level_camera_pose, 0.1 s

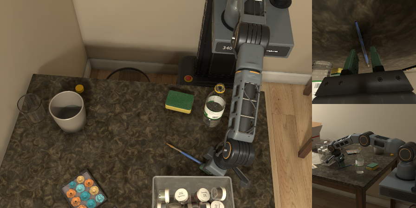R 174 1052 429, -29 94 19, -52 2 -86, 30. Camera 1081, 0 85 53, 100 0 0
R544763357471594519448502414030

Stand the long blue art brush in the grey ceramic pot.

R544764357471594519448502414030
